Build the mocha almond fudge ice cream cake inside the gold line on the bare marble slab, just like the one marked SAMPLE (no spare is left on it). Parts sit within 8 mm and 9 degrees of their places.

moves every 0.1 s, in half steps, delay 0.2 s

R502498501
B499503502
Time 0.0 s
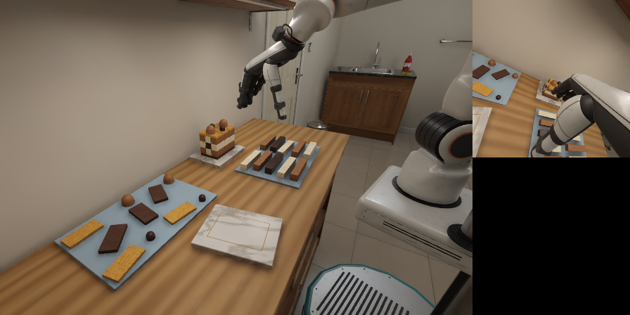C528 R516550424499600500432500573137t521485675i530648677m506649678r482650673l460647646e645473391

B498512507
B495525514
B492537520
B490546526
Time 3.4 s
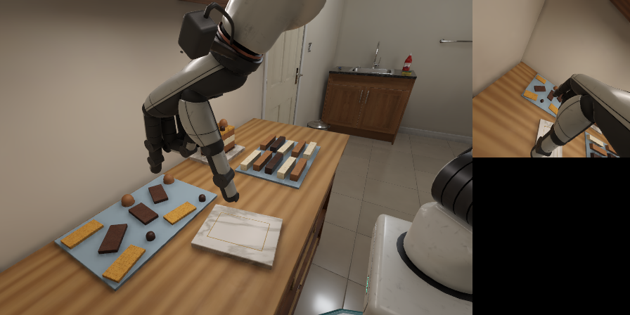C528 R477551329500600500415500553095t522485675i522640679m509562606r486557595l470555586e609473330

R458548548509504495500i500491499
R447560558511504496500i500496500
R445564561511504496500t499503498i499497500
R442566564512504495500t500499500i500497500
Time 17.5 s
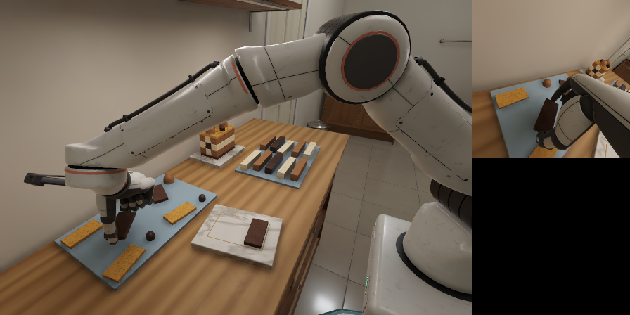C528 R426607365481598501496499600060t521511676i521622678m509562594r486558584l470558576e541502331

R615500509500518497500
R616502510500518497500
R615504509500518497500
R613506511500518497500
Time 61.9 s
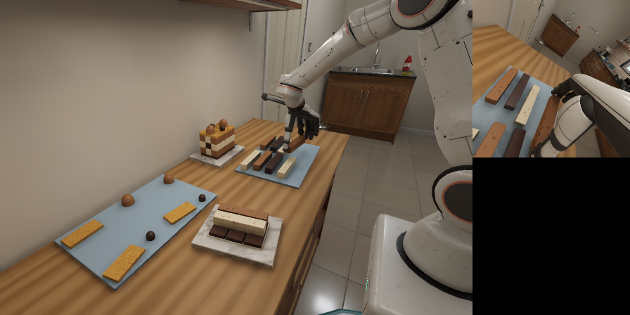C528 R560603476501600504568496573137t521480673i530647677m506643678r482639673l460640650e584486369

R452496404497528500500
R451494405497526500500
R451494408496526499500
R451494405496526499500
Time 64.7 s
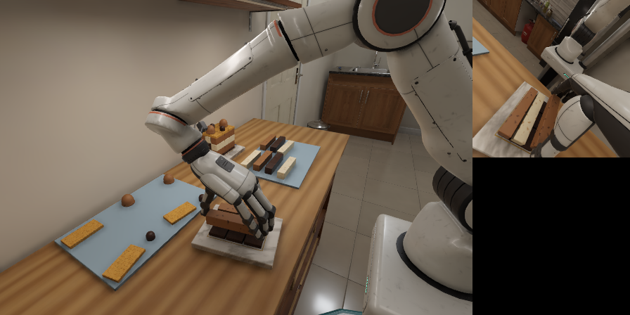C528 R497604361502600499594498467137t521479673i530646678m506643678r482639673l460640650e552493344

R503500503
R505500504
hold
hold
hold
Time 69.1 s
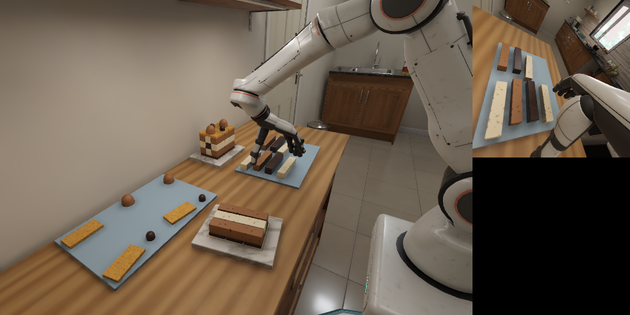C528 R536604451501600500587499549137t521476671i530657672m506657673r482658668l461651643e572489366

R540506596503474503500
R543506595504472501500
R542508597504472501500
R540510596504474501500
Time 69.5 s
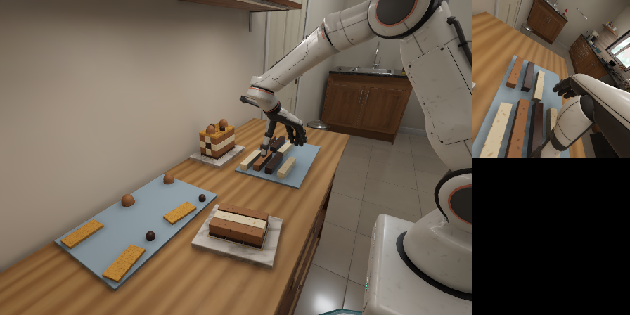C528 R545605472501600500575500566137t521476671i530657672m506657673r482658668l461651643e576491374

R537514587503476500500
R533516576502480501500
R524512556503486503500
R514508533504492501500
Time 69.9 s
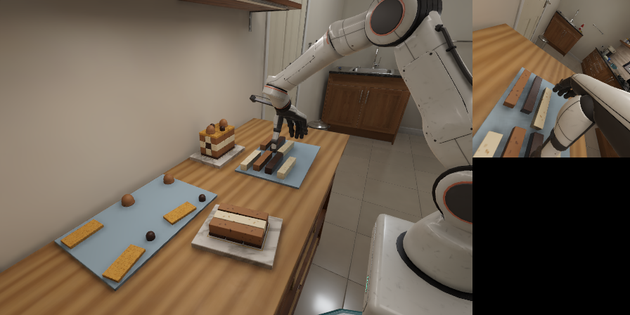C528 R554608492501600499561500579137t521476671i530657672m506657673r482658668l461651643e580496383

R506502515
R502500504503498500500
hold
hold
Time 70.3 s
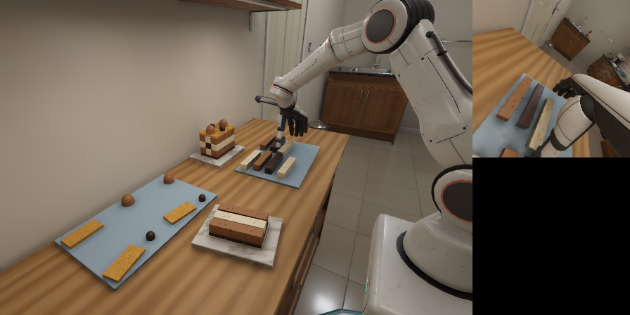C528 R557610499501600500556499583137t521476671i530657672m506657673r482658668l461651643e581498385

hold
hold
R499498494
R498498493
hold
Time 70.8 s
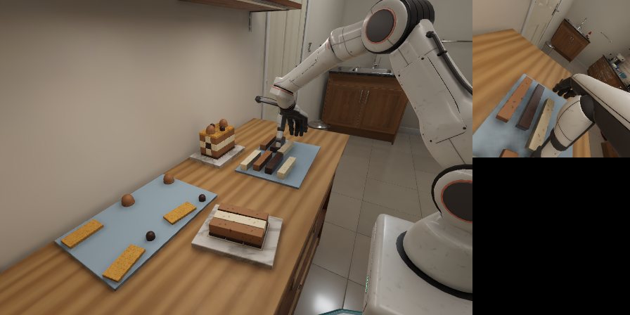C528 R557610499501600501556499583137t521476671i530657672m506657673r482658668l461651643e581497385

hold
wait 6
R504494498503500500500
R506490499504500498500
R507486501507500495500
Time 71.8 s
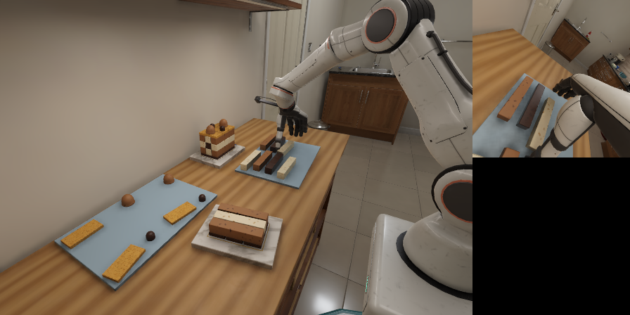C528 R557610499501600501556499583137t521476671i530657672m506657673r482658668l461651643e581497385

R507486501509500495500
R507486501509500495500
R506490499507500495500
hold
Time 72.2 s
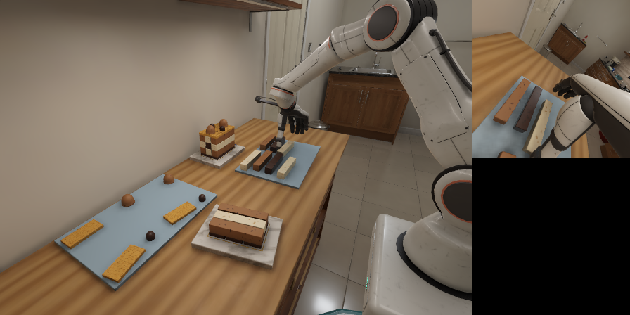C528 R558607500504600506556492582137t521476671i530657672m506657673r482658668l461651643e581496383

hold
hold
hold
R499516494
R498532493
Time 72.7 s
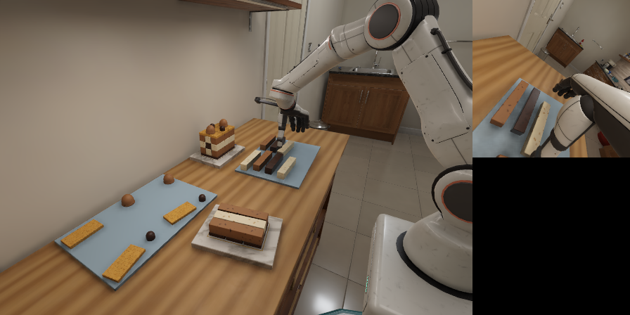C528 R559607500506599508556490582137t521476671i530657672m506657673r482658668l461651643e581496383

R498528493
R500510497
hold
R503500500
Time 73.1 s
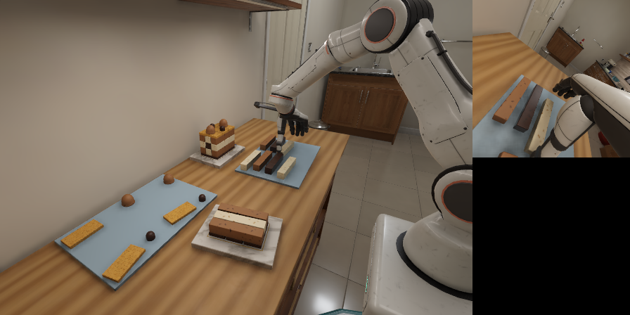C528 R558612499506599508556490582137t521476671i530657672m506657673r482658668l461651643e580497384

R504500501
R506500502
R509500508t500501501
R511498515t500502501
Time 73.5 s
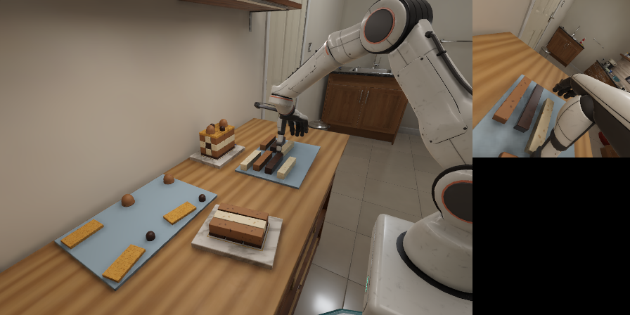C528 R559612500505600508556490582137t521475670i530657672m506657673r482658668l461651643e580498385

R513498516
R511498515t501503501
R506498508
R503496503t501502500
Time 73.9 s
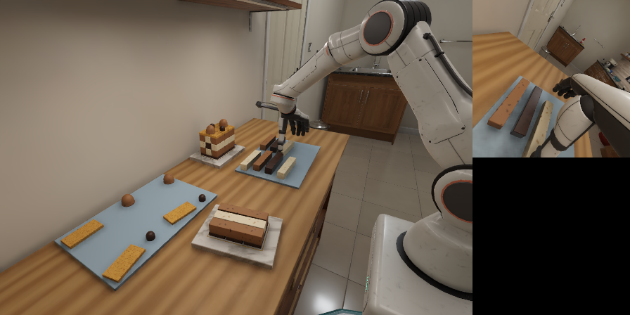C528 R561612503505600508556491582137t521476671i530657672m506657673r482658668l461651643e581499387

R501492498
R501486498t500502500
R501476498t499500500
R501468498t499499500
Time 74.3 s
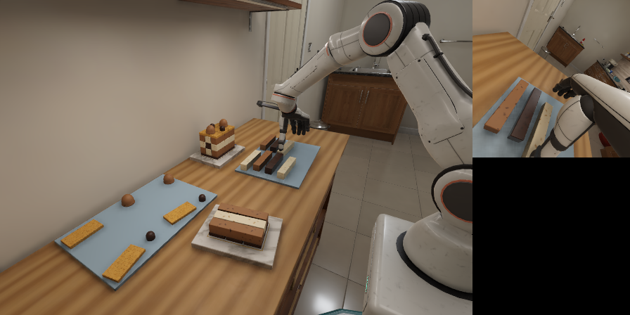C528 R561611504506600508556490582137t522478671i530657672m506657673r482658668l461651643e581499386

R500474497
Rt500499500
hold
hold
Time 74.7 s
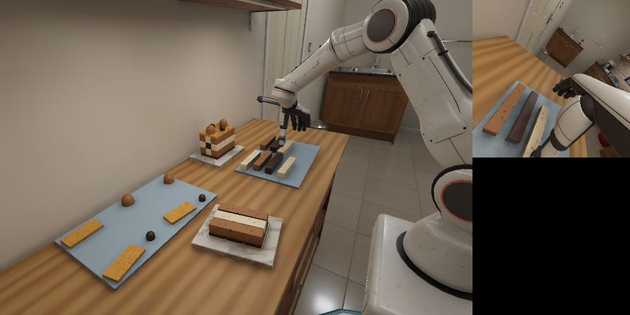C528 R561606504506599508556490582137t521477671i530657672m506657673r482658668l461651643e581497385

R498498490
R491496482
R488494480
R490494481
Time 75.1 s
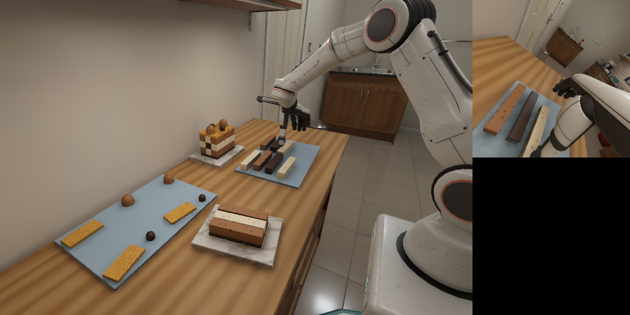C528 R561607503506599508556490582137t521476671i530657672m506657673r482658668l461651643e581497384

R494496485
R498498493
hold
hold
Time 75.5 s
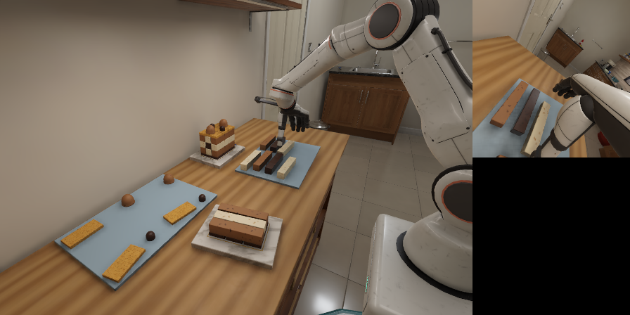C528 R559606500506599509556490582137t521476671i530657672m506657673r482658668l461651643e581495383

R501516498
R500532497
R500528497
R501510498
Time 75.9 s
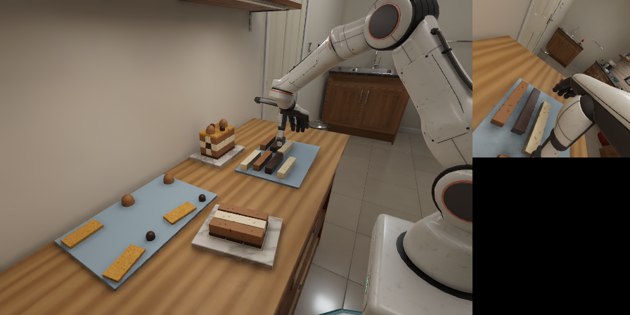C528 R559609500506599508556490582137t521476671i530657672m506657673r482658668l461651643e580497384

hold
hold
R504498501
R505498504
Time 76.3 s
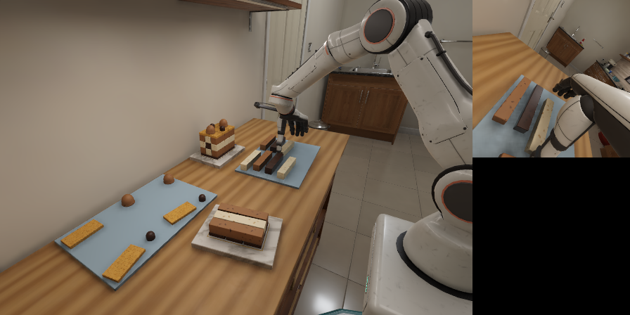C528 R558612500506599508556490582137t521476671i530657672m506657673r482658668l461651643e580498385

R506498505
R506498508
R508498509
R508498509
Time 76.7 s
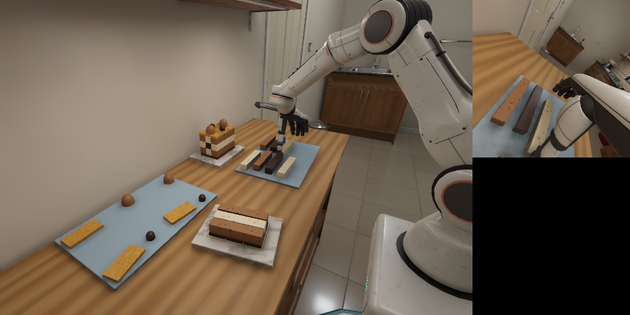C528 R559612501506600508556490582137t521476671i530657672m506657673r482658668l461651643e580498386

R506496505
hold
R501492498
R501486498
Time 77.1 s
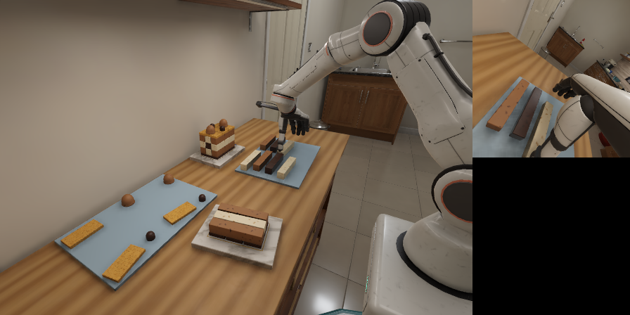C528 R561612503506600508556490582137t521476671i530657672m506657673r482658668l461651643e580499386

R500474497
R501468496
R501476498
hold
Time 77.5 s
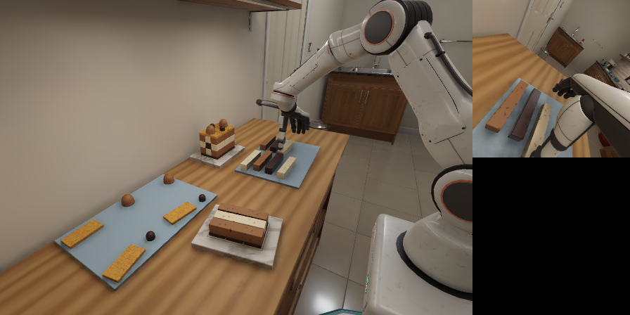C528 R561608503506599508556490582137t521476671i530657672m506657673r482658668l461651643e581497385

hold
hold
R498496490
R493496484
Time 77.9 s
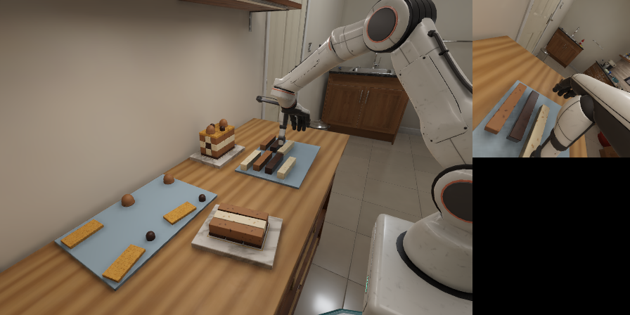C528 R561606503506599508556490582137t521476671i530657672m506657673r482658668l461651643e581497385

R491496482
R493498484
R496498489
hold
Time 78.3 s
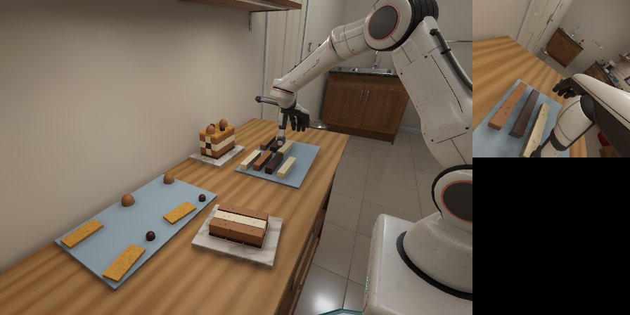C528 R559606501506599509556490582137t521476671i530657672m506657673r482658668l461651643e581496383

hold
R501516496
R498532493
R498530493
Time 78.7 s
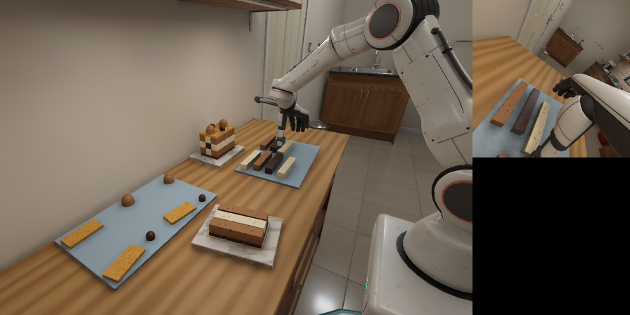C528 R559606500506599509556490582137t521476671i530657672m506657673r482658668l461651643e580496383

R500510497499500502500
R503502500
hold
R503498500
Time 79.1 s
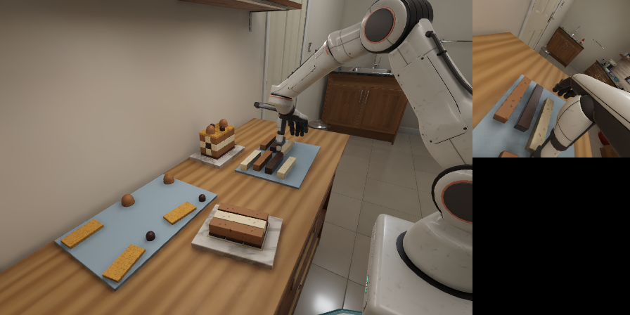C528 R558612499505600508556491582137t521476671i530657672m506657673r482658668l461651643e580497385

R505496504
R508498506
R508498509
R508496509
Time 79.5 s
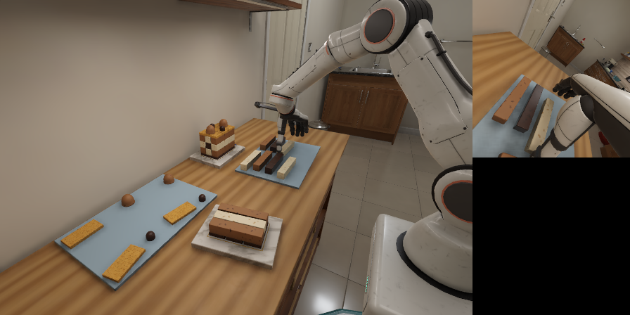C528 R559612500505600507556491582137t521476671i530657672m506657673r482658668l461651643e580498385

R506496508
R506498502
R503496500
R501490498
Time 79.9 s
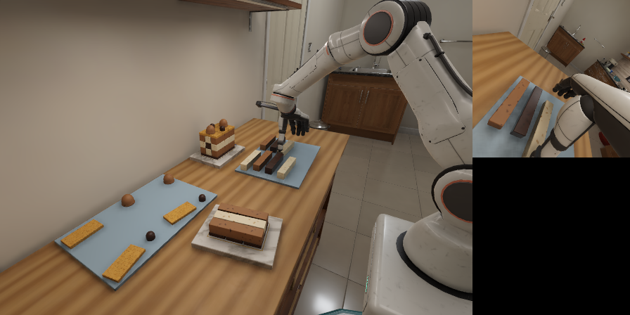C528 R560612502505600507556491582137t521476671i530657672m506657673r482658668l461651643e581499386

R501486498
R501476498
R501468498
R500474497
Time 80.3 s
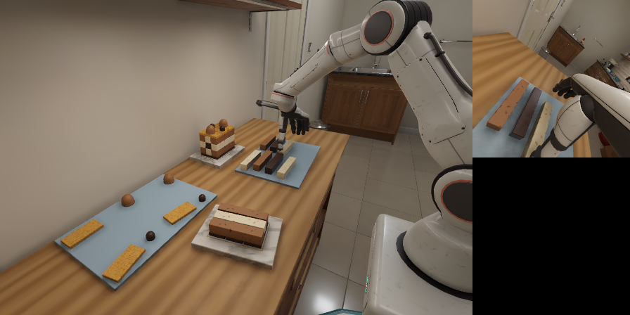C528 R560610503505600507556491582137t521476671i530657672m506657673r482658668l461651643e581498385

hold
hold
hold
R499500494499500502500
